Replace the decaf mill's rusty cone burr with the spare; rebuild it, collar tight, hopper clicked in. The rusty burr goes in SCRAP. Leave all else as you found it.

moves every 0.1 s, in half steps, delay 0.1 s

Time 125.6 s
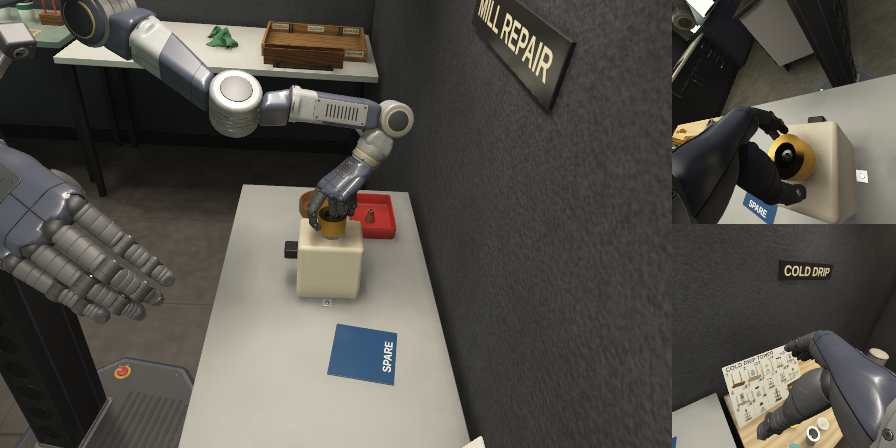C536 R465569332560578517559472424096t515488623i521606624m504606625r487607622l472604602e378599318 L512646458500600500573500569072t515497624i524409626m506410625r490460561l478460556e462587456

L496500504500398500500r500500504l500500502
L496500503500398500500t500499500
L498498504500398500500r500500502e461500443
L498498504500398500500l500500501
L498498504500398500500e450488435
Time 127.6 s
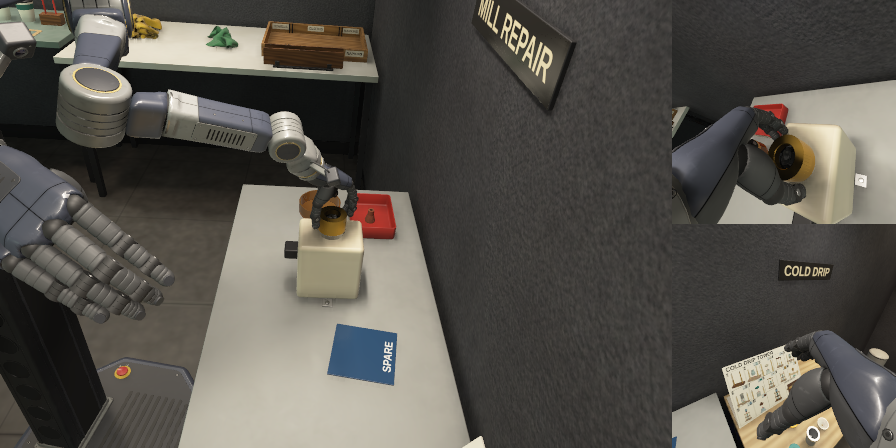C536 R465569332560578517559472424096t515488623i521606624m504606625r487607622l472604602e378599317 L511646459500600500428500430071t515496624i524410626m506410625r490460566l479461559e421571414

L499502502500418500500
L499500502500404500500
L498500504500396500500
L498498504500394500500e601478548
L498498504498396499500e608466558
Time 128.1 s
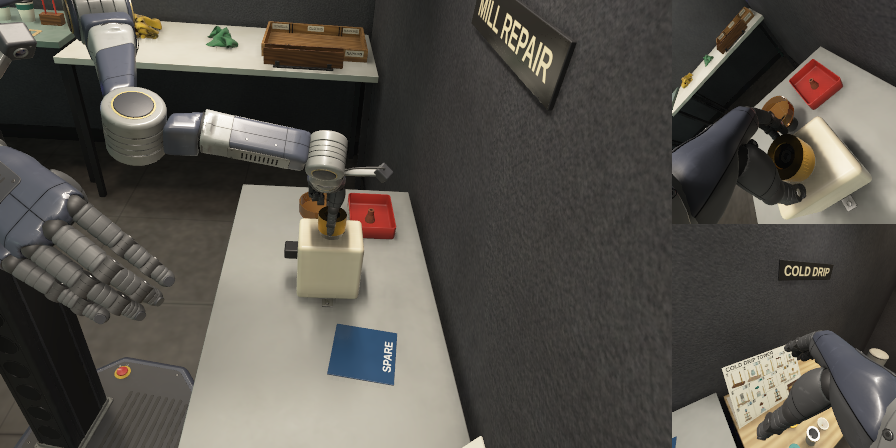C536 R465569332560578517559472424096t515488623i521606624m504606625r487607622l472604602e378599318 L511646459500600501505501400071t515496624i524410626m506410625r490460566l479461559e432582422

L498498504498400499500e606464570
L498498504497412501500
L499496502497430501500
L497496501498460499500
hold
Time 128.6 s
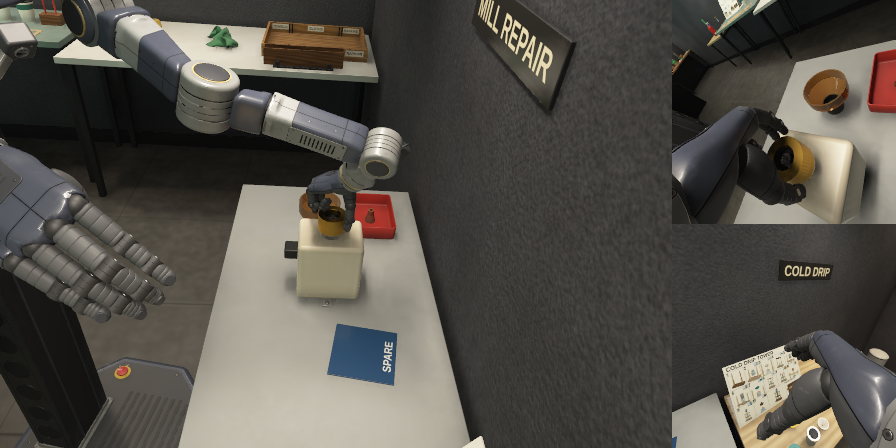C536 R465569332560578517559472424096t515488623i521606624m504606625r487607622l472604602e378599317 L511646459499600501574501433071t515496624i524410626m506410625r490460566l479461559e456575439

hold
hold
L499500502
Lt500499500m500501500
Lt500495500i500504500m500505500
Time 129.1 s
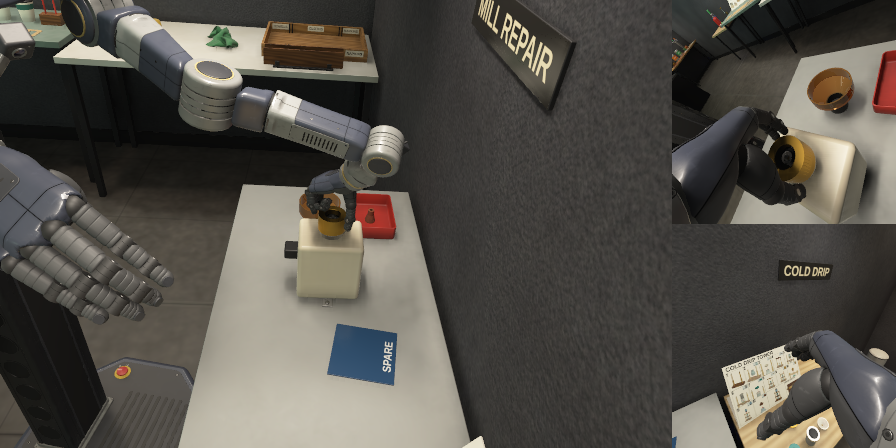C536 R465569332560578517559472424096t515488623i521606624m504606625r487607622l472604602e378599317 L511645459500600501575501434071t515496624i524410626m506410625r490460566l479461559e457575440

Lt500495500
Lt500495500i500504500m500505500
Lt500495500i500504500m500505500
Lt500495500i500504500m500505500
Lt500501500i500504500m500505500
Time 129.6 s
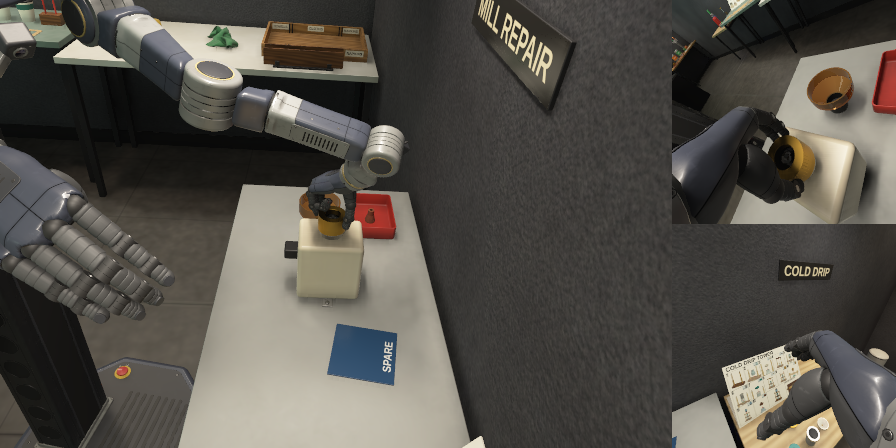C536 R465569332560578517559472424096t515488623i521606624m504606625r487607622l472604602e378599317 L511646459500600501575500434058t515490624i523416626m506418625r490460566l479461559e457575440

Lt500501500i500505500m500505500
Lm501500500
Li500501500
Lt501483499i500506499m500508498r500500498l500500499
Lt502468495i499514498m499516496r500500497l500500497
Lt503459489i498520496m499521494l501500497
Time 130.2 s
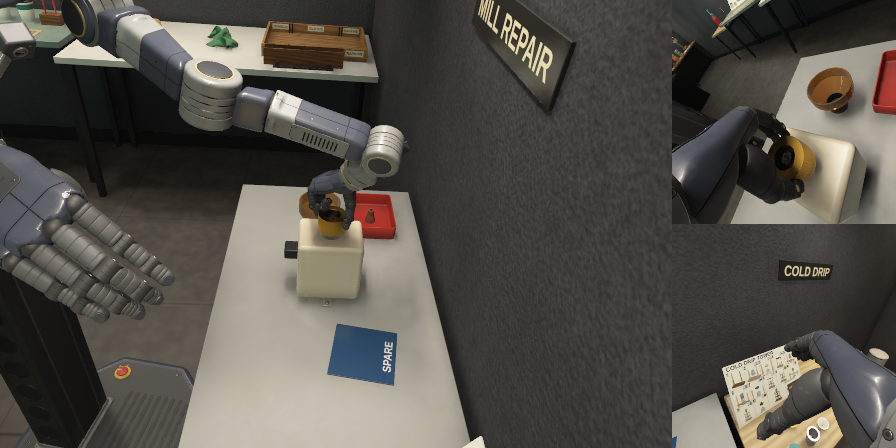C536 R465569332560578517559472424096t515488623i521606624m504606625r487607622l472604602e378599317 L511646459500600500575500434054t515489624i524420626m507420625r490460566l479461559e457575440

L498500504498518499500t503461489i498520496r500500497
L496500503498546499500t504460488i498522495m500522493r500500497l501499497e465506458
L496500503500572500500r500500497
L496500503500592500500r500500497l500500498e416516430
L497500501500600500500i498521496m500521494r500500497l500500498
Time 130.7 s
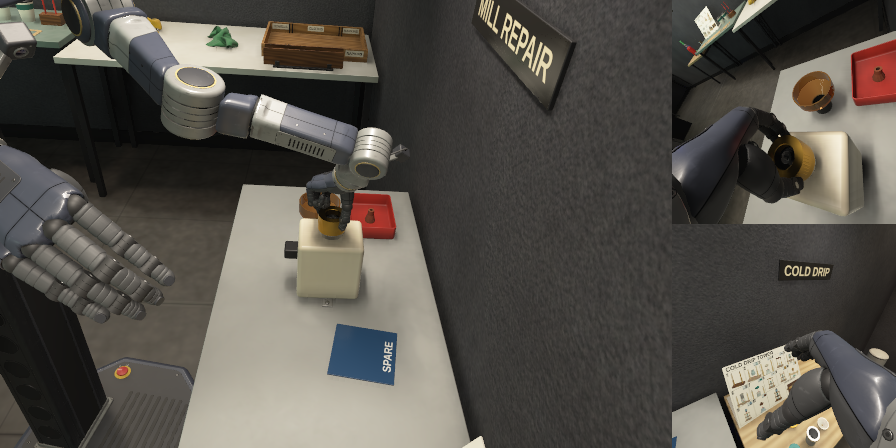C536 R465569332560578517559472424096t515488623i521606624m504606625r487607622l472604602e378599318 L511646459500600499543500410051t516487624i524421625m506421625r491460560l479460554e444577428

L497500501500604500500e402520445
L499500502500604500500
L497500501500604500500t501460489r499499498l500499499e421500466
L497500501501594498500e444480473
L497500501501578498500e472460480
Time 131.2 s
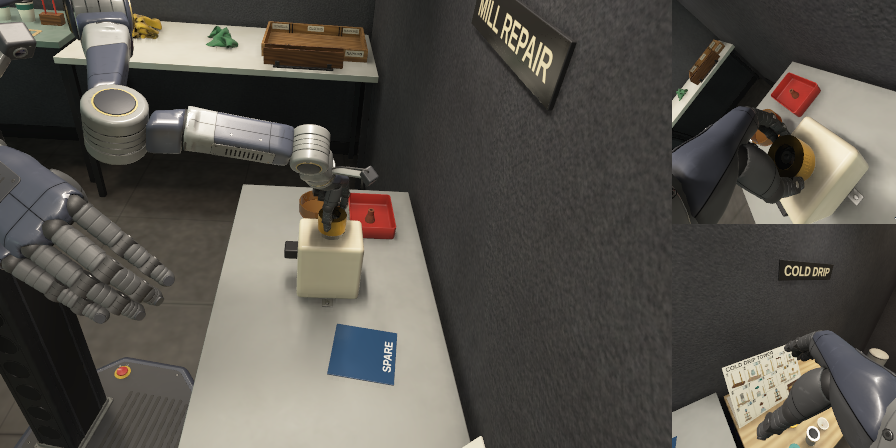C536 R465569332560578517559472424096t515488623i521606624m504606625r487607622l472604602e378599318 L511646459499600500459499409051t517487624i525421625m506421625r490460558l479460552e424580417

L497500501500568500500r500498499l500499499
L497500501499560502500e514442494
L496500503498554499500e531426500
L496500503498548499500
L496500503500546500500
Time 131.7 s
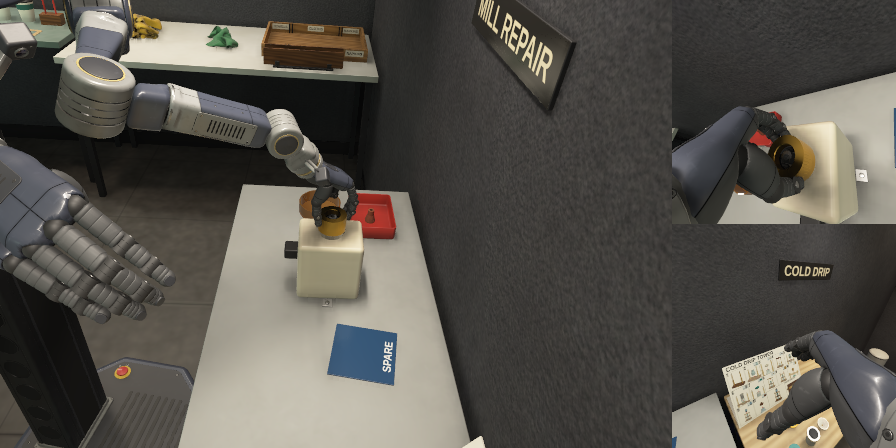C536 R465569332560578517559472424096t515488623i521606624m504606625r487607622l472604602e379599317 L511646459500600500413500451051t517487624i525421625m506421625r490458556l478459551e424565414

L496502503499548502500
L496502504497560501500
L496500503497574501500
L496500503498586499500t500460489i497522496r500499500e537566529
L496500503498596499500
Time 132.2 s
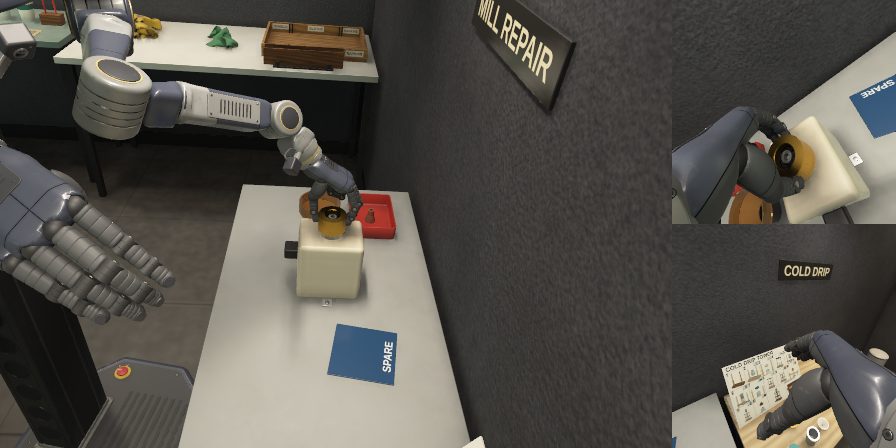C536 R465569332560578517559472424096t515488623i521606624m504606625r487607622l472604602e379599317 L511646459500600501400500502051t517487624i525421625m506421625r490458556l478458551e428570417

L498500504497602501500e574544554
L498500504497604501500
L498500504497604501500e575530568
L498500504497604501500
L498500504499604502500e563518571
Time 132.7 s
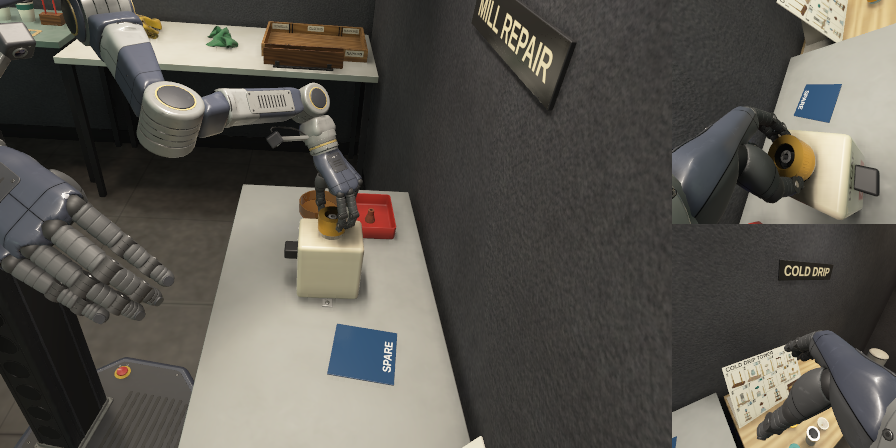C536 R465569332560578517559472424096t515488623i521606624m504606625r487607622l472604602e378599317 L511646459501600501442499581051t516487625i525421625m506421625r490457556l478458551e445582431

L498500504499606502500
L497500505498606504500
L497500505499604502500e546502565
L497500505499604502500
L498500504499604502500
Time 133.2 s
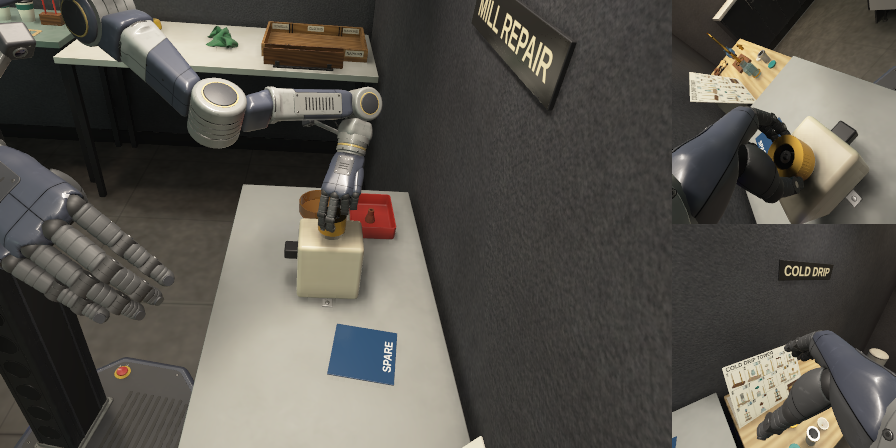C536 R465569332560578517559472424096t515488623i521606624m504606625r487607622l472604602e378599318 L511646459501600500535499594051t516487624i525421625m506421625r490457556l478458551e458586448

L498500504499598502500
L497500505499584502500t500460488i497522495
L497500505502560501500
L497500505502530501500
hold
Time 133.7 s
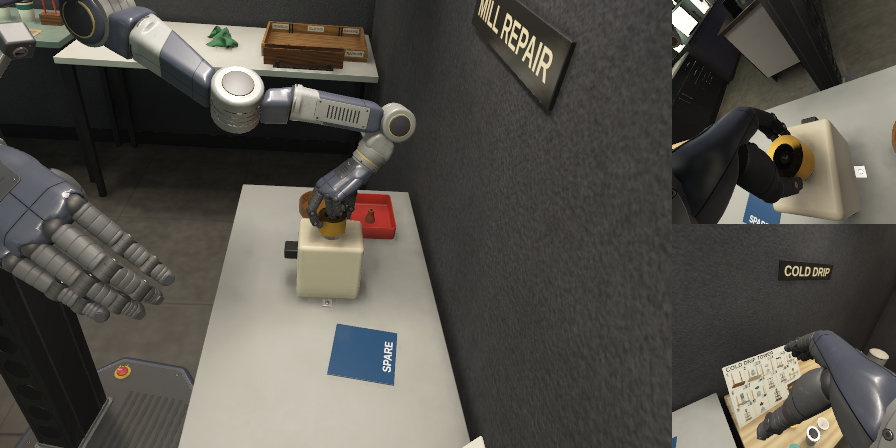C536 R465569332560578517559472424096t515488623i521606624m504606625r487607622l472604602e378599318 L511646459500600500592500540051t514487624i525421625m506421625r490457556l478458551e464584459

hold
L498498504t501467492i497518497m500518495
Lt500487499i499507500m500507499
Lt500501500i500499500m500499500
Lt500502500i500498500m500498500
L498498504t500503500i500498500m500498500
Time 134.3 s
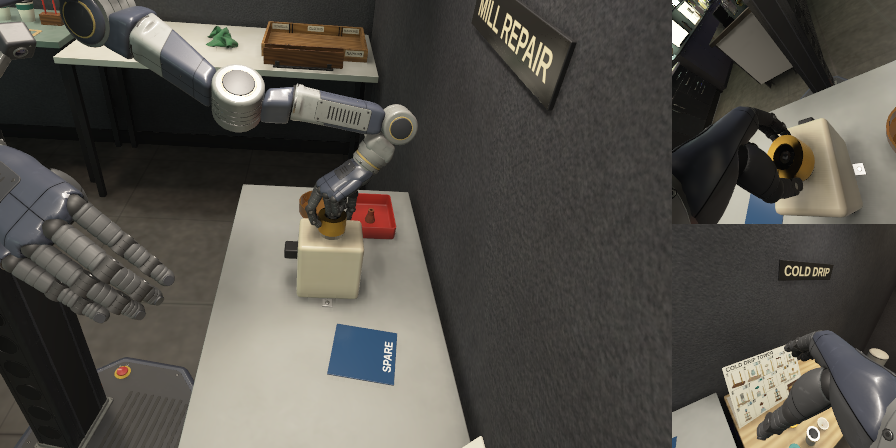C536 R465569332560578517559472424096t515488623i521606624m504606625r487607622l472604602e378599318 L511646459500600500593500536055t514489625i525419626m506419626r490457556l478458551e464584459

L496498503500496500500t500504500i500497500m500497500
L496498503500472500500t500510500i500490500m500490500r500500503l501502502
L496498503500442500500t501507500i499490500m500490500r500500504l500502505e493502483
L496498503500418500500i499496500m500496500r500501504l500501504
L495498502499404502500t501500500i499501500r500504505l500501503
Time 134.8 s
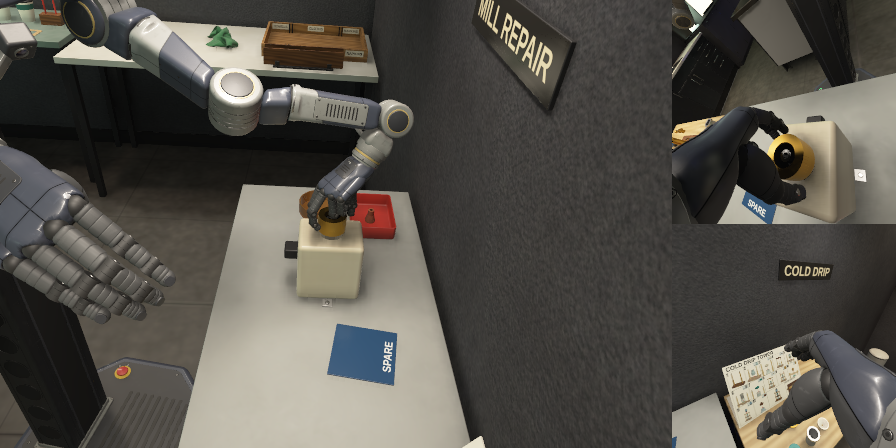C536 R465569332560578517559472424096t515488623i521606624m504606625r487607622l472604602e378599318 L511646459500600500573499569074t515497625i524408626m506408626r490457560l478460555e462585455

L496500503498398499500t500499500r500503504l500500502e472504453
L498500504500398500500r500502503
L496498503500398500500r500500502l501500502
L498498504500398500500e459488439
L498500504500398500500r500499501l500500502
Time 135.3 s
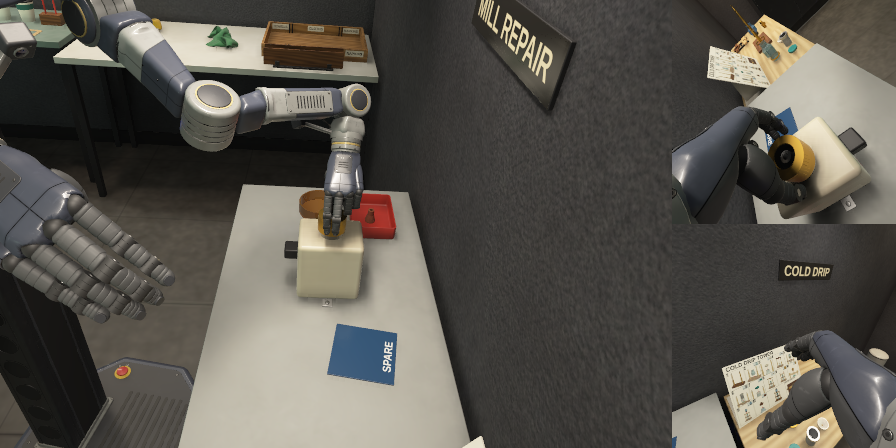C536 R465569332560578517559472424096t515488623i521606624m504606625r487607622l472604602e378599317 L511646459500600500494500600072t515497625i524410626m506410626r490461565l479461558e455586443

L496498503500398500500r500499501l500500502e445482435
L496498503500398500500
L499498502500398500500e431472437
L499500502502398501500
L498500504502398501500e430456448
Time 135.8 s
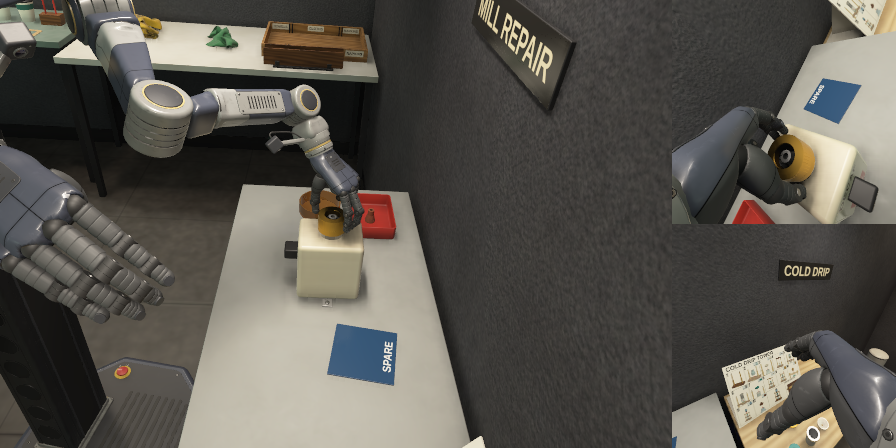C536 R465568332560578517559472424096t515488623i521606624m504606625r487607622l472604602e378599317 L511646459500600500414500551072t515497625i524410626m506410626r490460566l479461560e439580426

L498498504503406499500
L499498502503414499500e463432471
L502500501502426501500
L503498499501442498500
L502496501501452498500
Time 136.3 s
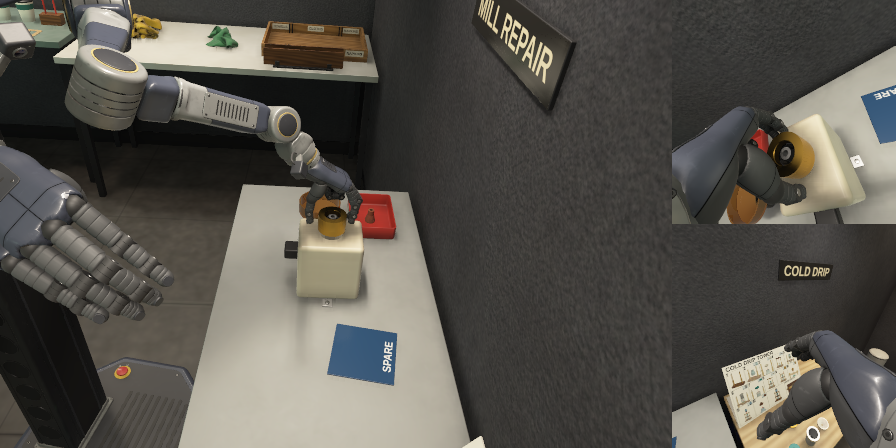C536 R465569332560578517559472424096t515488623i521606624m504606625r487607622l472604602e378599318 L511646459499600500404499473072t515497625i524410626m506410626r490460566l479461560e427565416

L502498501500456500500
L502498501500456500500e479538494
L499498502500448500500e462586495
L498498504500438500500e466608506
L498498504500434500500e489592517
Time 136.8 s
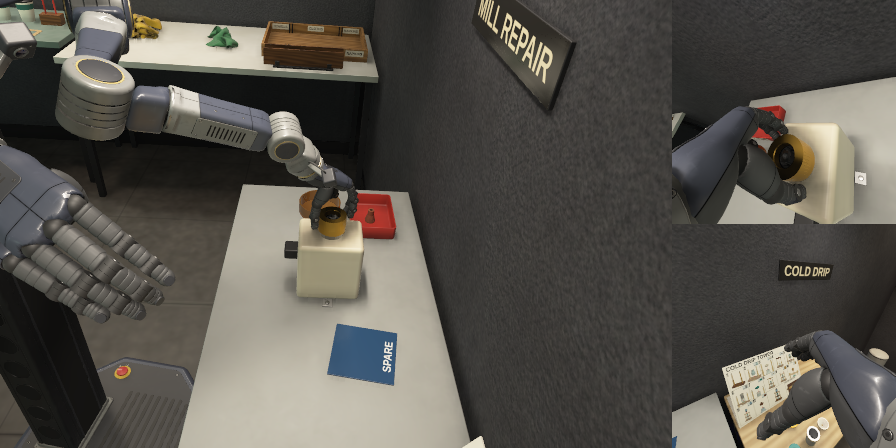C536 R465569332560578517559472424096t515488623i521606624m504606625r487607622l472604602e378599318 L511646459499600500425499434072t515497625i524410626m506410626r490460566l479461560e422568414

L498500504500424500500
L500500504500408500500
L500500504500398500500e580498533
L499500502498396499500
L499498502498396499500e602476555
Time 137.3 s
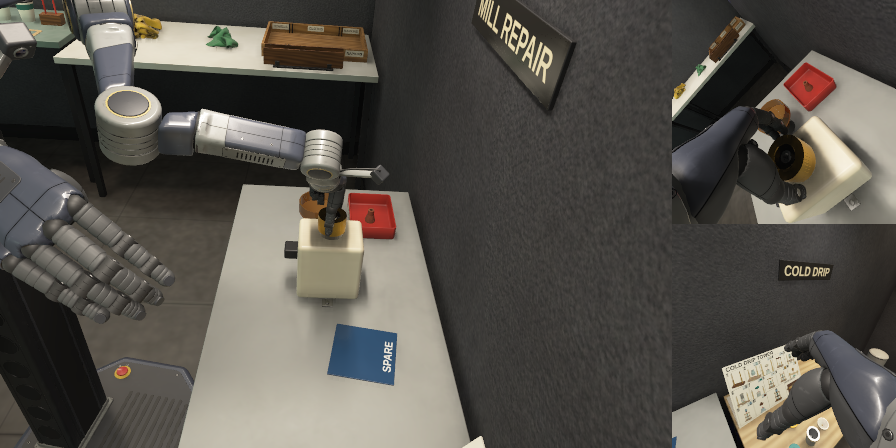C536 R465569332560578517559472424096t515488623i521606624m504606625r487607622l472604602e379599317 L511646459500600500506500400072t515497625i524410626m506410626r490460566l479461560e435581423

L496500503500396500500e610466570
L498498504498406499500
L498496504498420499500
L497498501497448501500
L497498501497478501500
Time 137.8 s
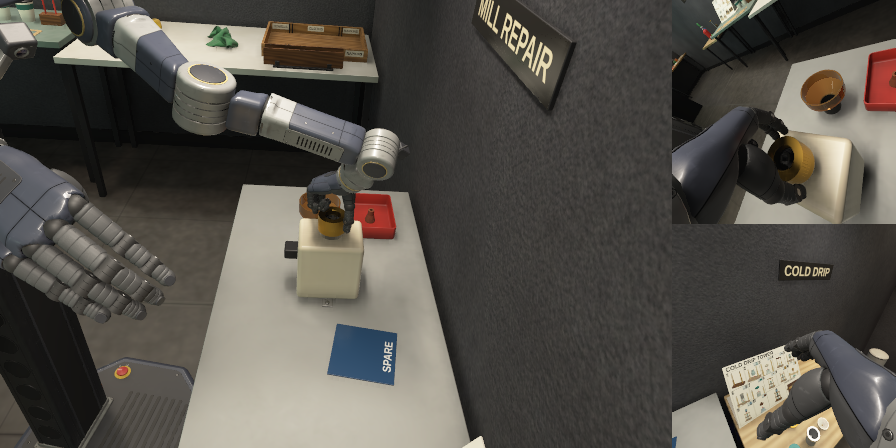C536 R465569332560578517559472424096t515488623i521606624m504606625r487607622l472604602e378599318 L511646459500600501572501431072t515497625i524410626m506410626r490460566l479461560e454576438

hold
hold
hold
hold
Lt500496500i500503500m500505500
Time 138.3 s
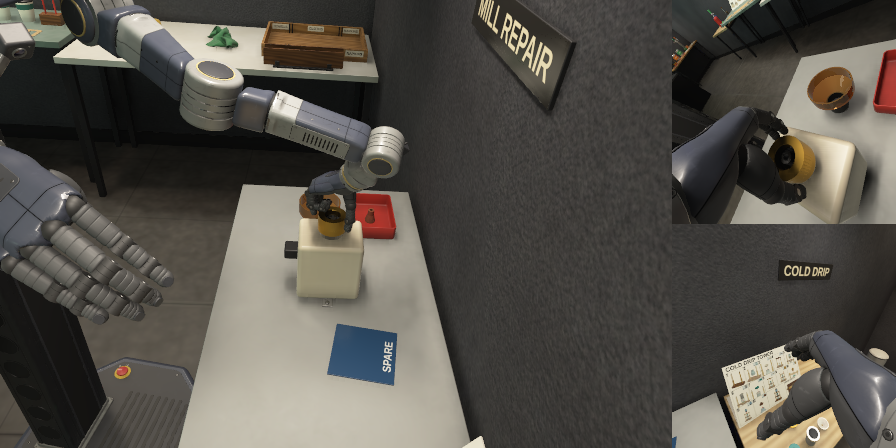C536 R465569332560578517559472424096t515488623i521606624m504606625r487607622l472604602e378599318 L511646459500600500576501434072t515497625i524410626m506410626r490460566l479461560e457575441

hold
Lt500496500i500503500m500505500
Lt500496500i500503500m500505500
Lt500496500i500503500m500505500
Lt500496500i500504500m500505500
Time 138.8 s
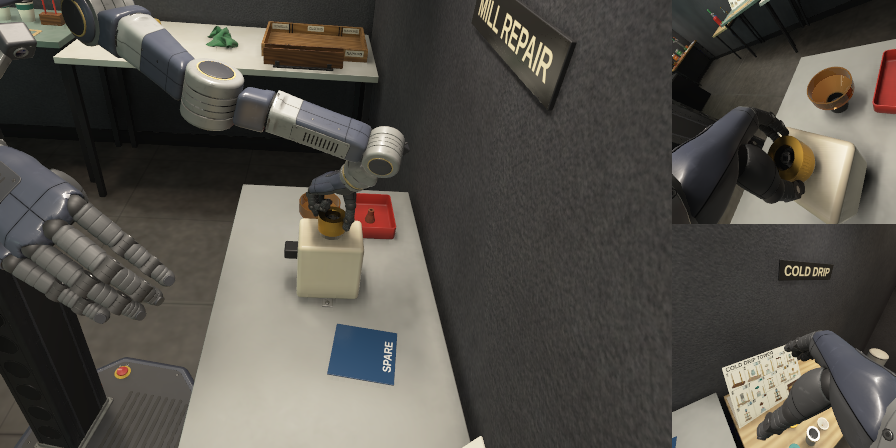C536 R465569332560578517559472424096t515488623i521606624m504606625r487607622l472604602e378599318 L511646459500600500575501434061t515491625i524414626m506417626r490460566l479461560e457575441

Lt500501500i500504500m500506500
Li500504500m500502500
Li500504500
Li500505500m500500499
Li500505500
Lt500490499i500505499m500506498l500500499
Lt501475497i499512498m500513497r500500497l500500498
Lt503462492i498519496m500519495l501500497
L499498502498508499500t503461490i498520495m500520494r500500497
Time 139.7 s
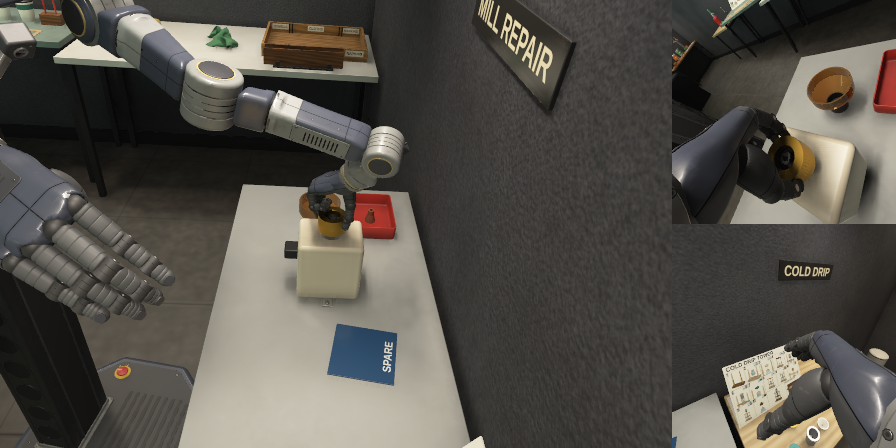C536 R465569332560578517559472424096t515488623i521606624m504606625r487607622l472604602e378599318 L511646459500600500576501434053t515489624i524422625m506421625r490460564l479461558e457575441

L499498502498536499500t503459489i498522495m500522494r500500497l501499497e474500467
L497500501500564500500
L497500501500586500500t503460489r500500497l500500498
L497500501500598500500r499500497l500500498e406516429
L497500501501604498500
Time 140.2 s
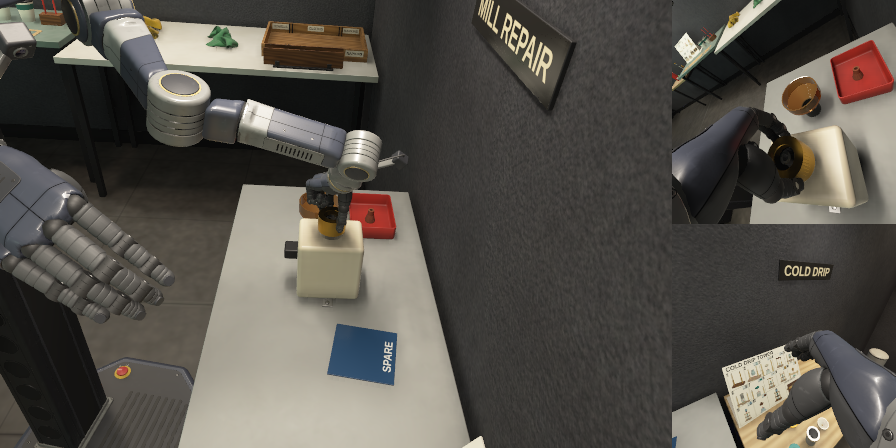C536 R465569332560578517559472424096t515488623i521606624m504606625r487607622l472604602e378599318 L511646459500600499533500406051t516488625i524422625m507422625r491460560l479460554e446577430

L497500501500606500500r500499497l500499498e402514450
L497500501500606500500
L496500500501600498500e433490469
L496500500501584498500r499499499l500499499e461466476
L496500500500570500500
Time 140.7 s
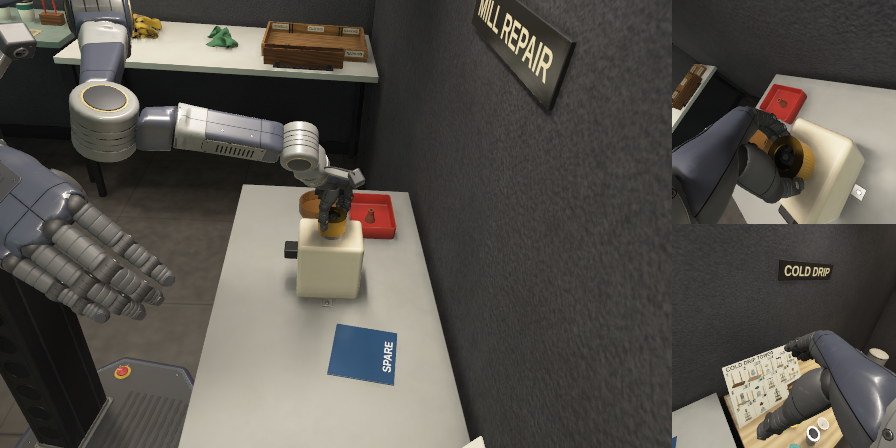C536 R465569332560578517559472424096t515488623i521606624m504606625r487607622l472604602e378599318 L511646459500600500443500418051t516488625i524422625m507422625r490459557l479459552e423578417

L495500502500564500500e509438491
L495500502500556500500m499522493r500498499
L495500502500550500500e535432506
L494500504500546500500
L494500504500544500500
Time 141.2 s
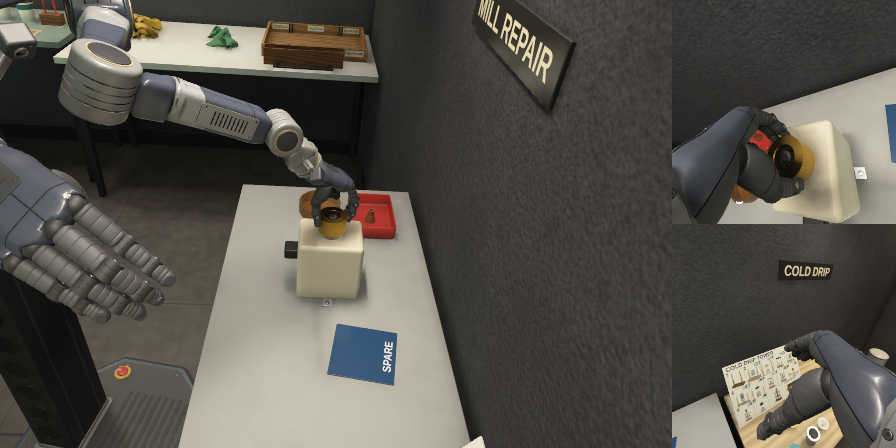C536 R465569332560578517559472424096t515488623i521606624m504606625r487607622l472604602e378599317 L512646459500600500409500458051t516488625i524422625m506422625r490457556l478458551e425562415

L493500505499550502500
L494500504499566502500
L496500504498580499500e522570518
L496500504498592499500
L496500504498600499500e564556547
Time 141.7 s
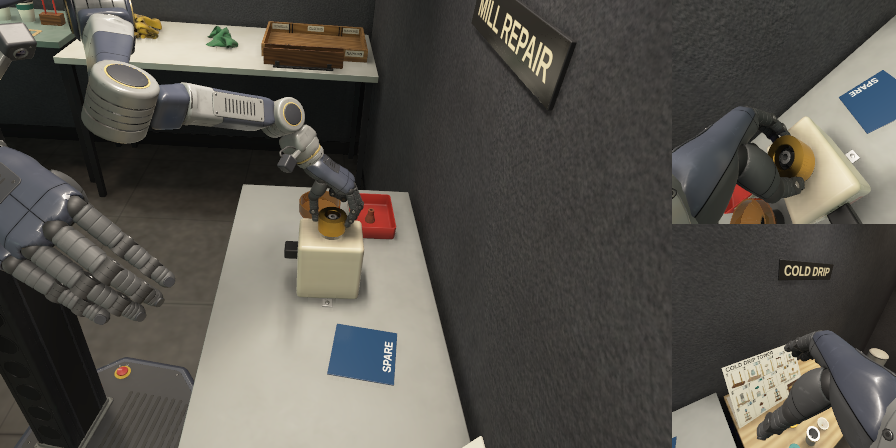C536 R465569332560578517559472424096t515488623i521606624m504606625r487607622l472604602e378599317 L511646459500600500401500516051t517488625i524422625m506422625r490457556l478458551e430570417

L496500504500604500500e575540557
L496500504500606500500t500460489
L497500505498606499500e571530569
L497500505497604501500
L497498505499604502500e558518571
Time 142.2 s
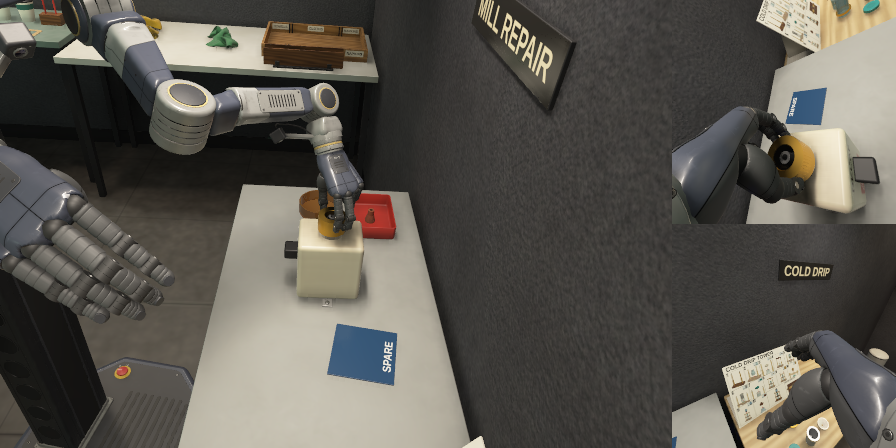C536 R464569332560578517559472424096t515488623i521606624m504606625r487607622l472604602e378599317 L511646458501600500457500590051t516488625i524422625m506422625r490457556l478458551e447582432

L497500505500604500500
L499500506500604500500e546506565
L499498506500604500500
L499498506500606500500
L499500506500604500500
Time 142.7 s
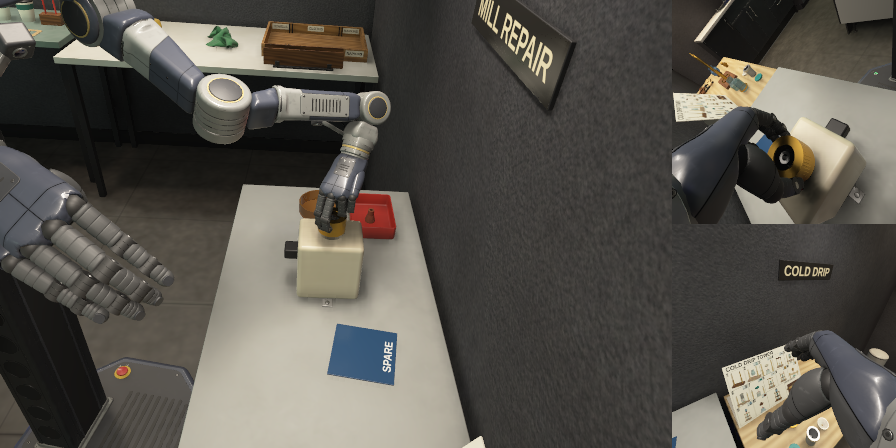C536 R464569332560578517559472424096t515488623i521606624m504606625r487607622l472604602e378599318 L511646458500600500550499586051t516488625i524422625m506422625r490457556l478458551e459585449

L500500504499592502500
L500498504500578500500
L500498504498550499500
hold
L500498504500504500500
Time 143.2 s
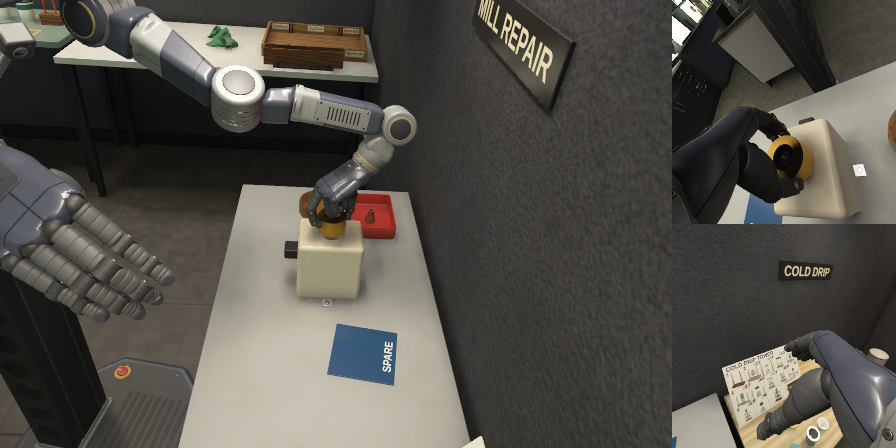C536 R465569332560578517559472424096t515488623i521606624m504606625r487607622l472604602e378599318 L511647459500600500593500536051t515488625i524422625m506421625r490457556l478458551e464584459

hold
Lt501466492i498519497m500519495
Lt500485498i499508499m500508498
Lt500501500i500499500m499500500
L498496504t500502500i500498500m500499500
Lt500503500i500498500m500498500
L498498504t500504500i500497500m500497500
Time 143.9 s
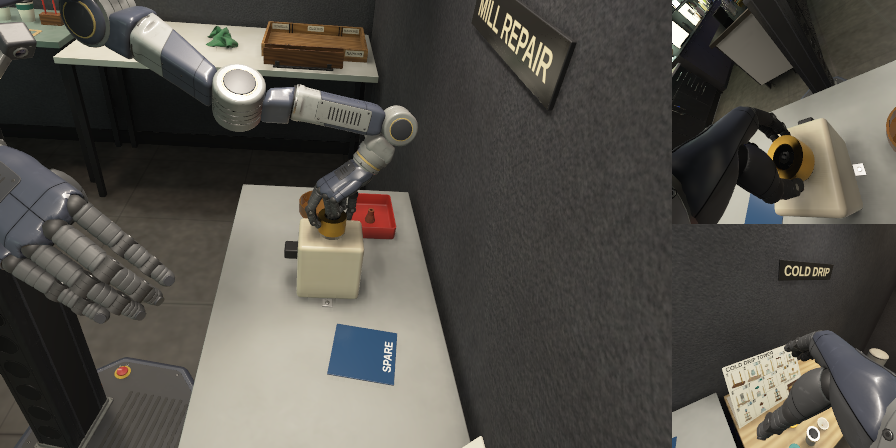C536 R465569332560578517559472424096t515488623i521606624m504606625r487607622l472604602e378599318 L511646459500600500593500536056t515490624i524419626m506419626r490457556l478458551e464584459

L498500504500498500500t500509500i499491500m500491500r500502504l501502502
L496500503500476500500t500507500i499490500m500491500r500501503l501503503e500496496
L496500503500448500500t500503500i500495500m500495500r500502507l500502505
L496500503500422500500t500499500r500501504
L497500501500406500500i500501500r500500504l501500503
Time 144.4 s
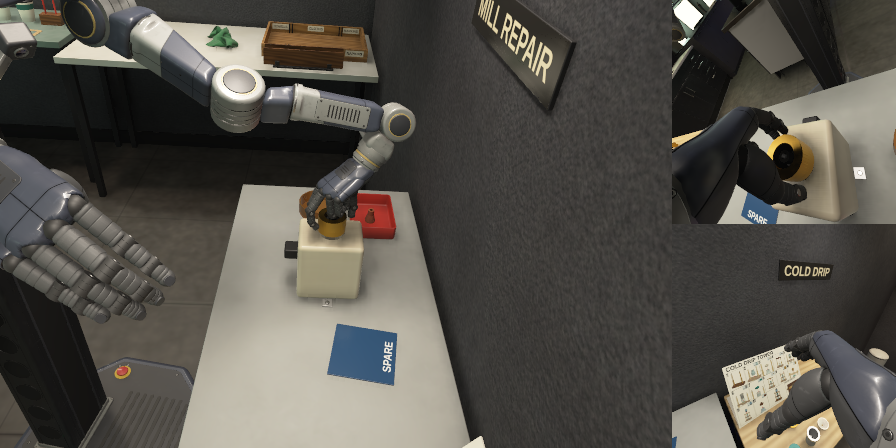C536 R465569332560578517559472424096t515488623i521606624m504606625r487607622l472604602e378599318 L511646459500600500585500553074t515498625i524409626m506409626r490458560l479461555e464584457

L497500501500400500500r500500502l501500502e474504454
L497500501500398500500r500500502
L497500501500398500500l500500502e464494442
L496500503500398500500r500500501
L498498504501398498500r500501501e453486437
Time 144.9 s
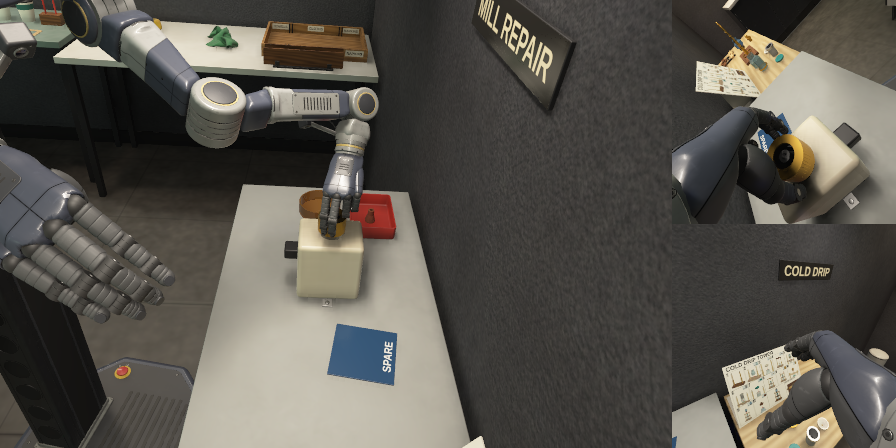C536 R465569332560578517559472424096t515488623i521606624m504606625r487607622l472604602e378599317 L511647459500600500498500600072t515497625i524410626m506410626r490459565l479461559e453585441

L498500504501398498500
L498500504500398500500e441476435
L498500504500398500500
L498500504500398500500e431466441
L498500504500398500500
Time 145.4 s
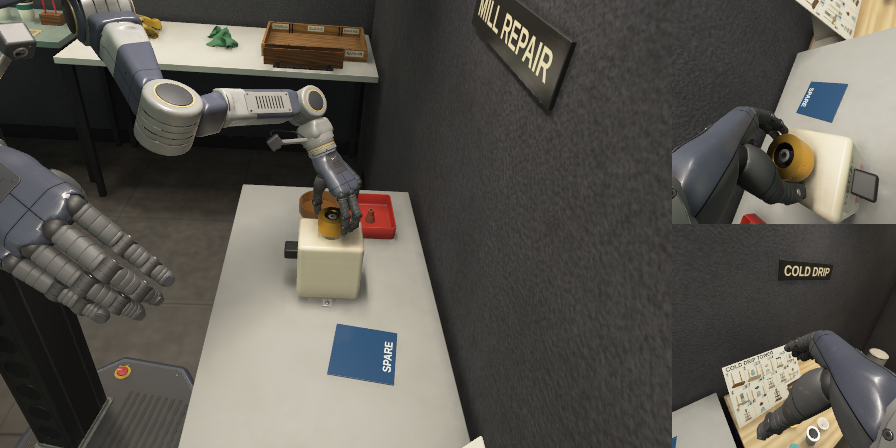C536 R465569332560578517559472424096t515488623i521606624m504606625r487607622l472604602e378599317 L511647459500600500416500555072t515497625i524410626m506410626r490460566l479461559e437578423

L499500502502402501500e442444456
L499500502502410501500
L500500500503422499500e486422484
L502498501503442499500
L503496499501456498500
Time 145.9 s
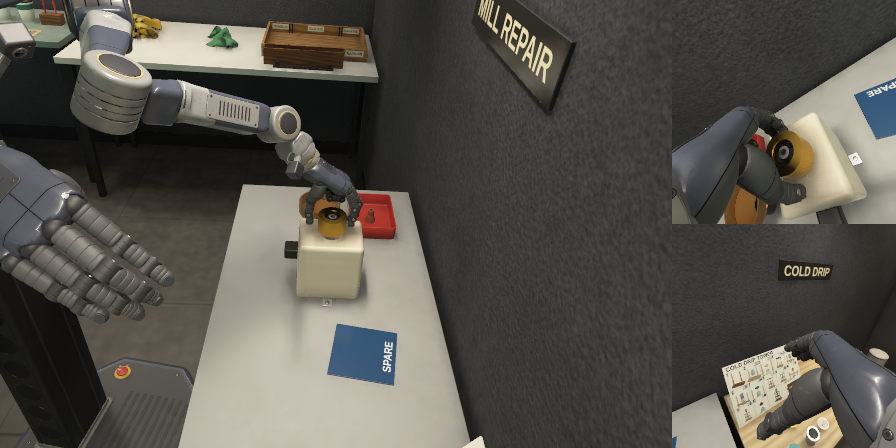C536 R464569332560578517559472424096t515488623i521606624m504606625r487607622l472604602e379599317 L510648459499600500402499480072t515497625i524410626m506410626r490460566l479461559e428564416

L503498499500460500500
L502498501500462500500e481526493
L501498503500456500500e463576489
L498500504500446500500e455610496
L498500504500438500500e471610510
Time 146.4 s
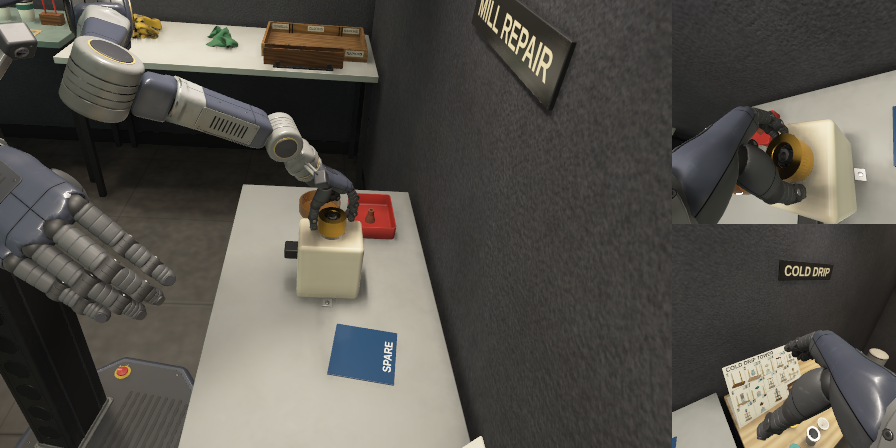C536 R465569332560578517559472424096t515488623i521606624m504606625r487607622l472604602e379599317 L511648459499600500421499439072t515497625i524410626m506410626r490460566l479461559e422571415

L499500502500432500500e497586521
L499502502500416500500
L498502504500402500500
L498500504498396499500e584494537
L498500504498396499500
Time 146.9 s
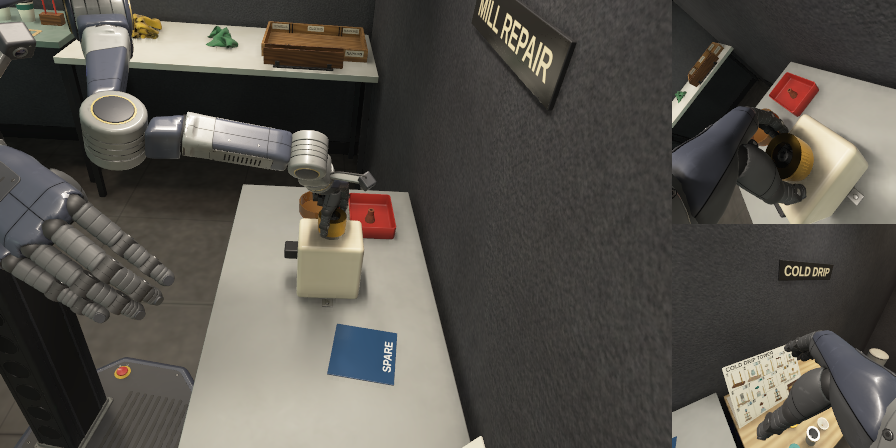C536 R465569332560578517559472424096t515488623i521606624m504606625r487607622l472604602e379599317 L511648459500600501485500401072t515497625i524410626m506410626r490460566l479461559e432583422

L498500504500396500500e610468561
L498500504497398501500
L499496502498412499500e592474576
L499498502498430499500
L498498499496460500500
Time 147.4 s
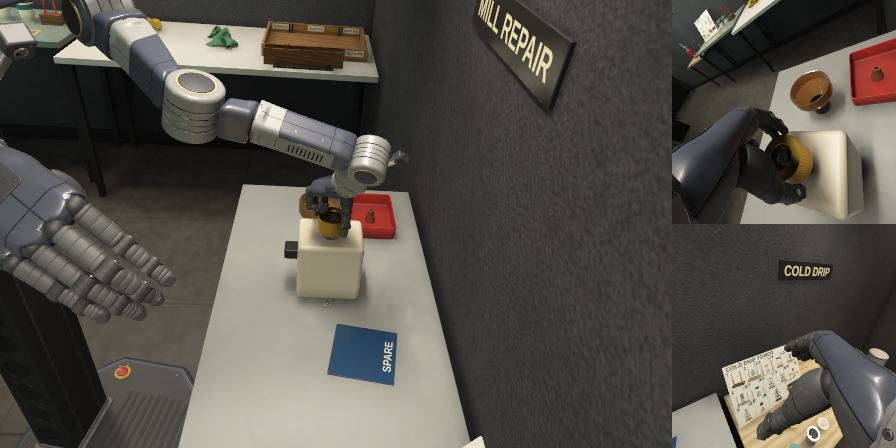C536 R465569332560578517559472424096t515488623i521606624m504606625r487607622l472604602e378599317 L511648459500600501563501422072t515497625i524410626m506410626r490460566l479461559e453577436

hold
hold
L497498501500500500500
hold
hold
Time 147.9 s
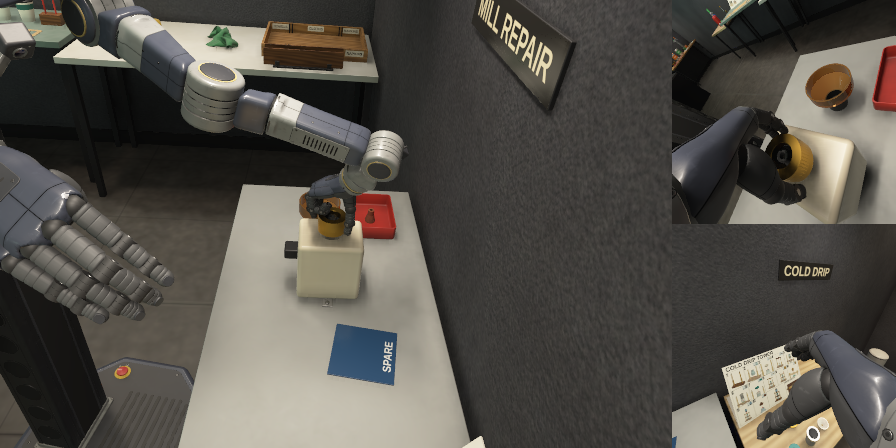C536 R464569332560578517559472424096t515488623i521606624m504606625r487607622l472604602e378599318 L511648459500600500576500434072t515497625i524410626m506410626r490460566l479461559e457576442

Lt500496500i500504500m500505500
hold
Lt500496500i500504500m500505500
Lt500496500i500504500m500505500
Lt500496500i500504500m500505500
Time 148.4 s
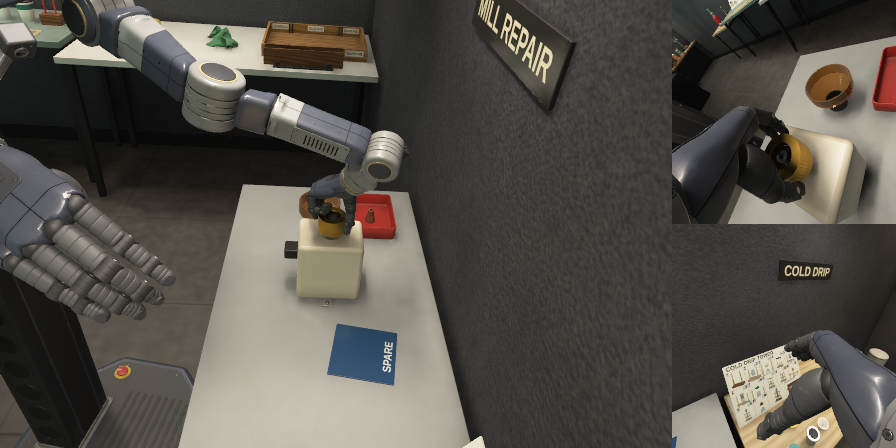C536 R465569332560578517559472424096t515488623i521606624m504606625r487607622l472604602e378599318 L511648459500600500576500434064t515493625i524414626m506414626r490460566l479461559e457576442

Lt500496500i500504500m500505500
Lt500496500i500505500m500506500
Lt500501500i500505500m500501500
Lt500501500i500500499m500501499
Lt501476496i499510498m500512496r500500499l500499499
Lt504454487i498522496m500523493r500500497l501500497
Lt506444477i497529493m499530489l501500497
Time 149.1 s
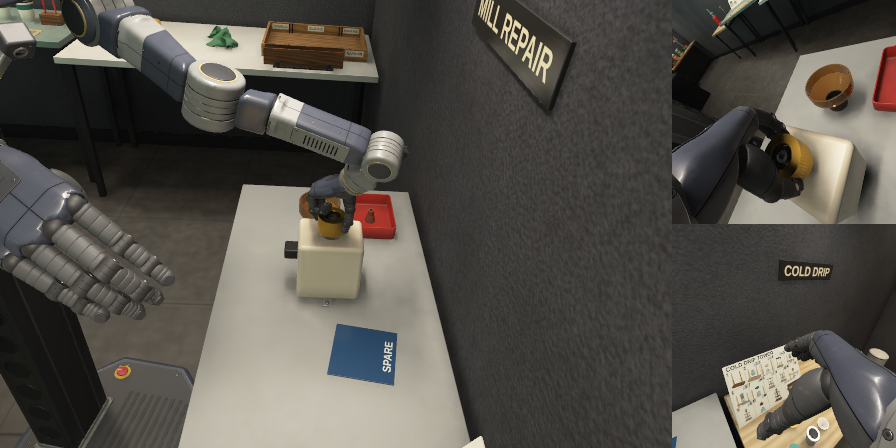C536 R465569332560578517559472424096t515488623i521606624m504606625r487607622l472604602e378599318 L511648459500600500575500434052t515487624i524421625m506420625r490460564l479461558e457576442

Lr500500497l501499497
Lt506444475i497531491m499532488r500500497l501499498
Ll500500498
Lr500500497l500500498
hold
Lt505444475r500499497l500499498
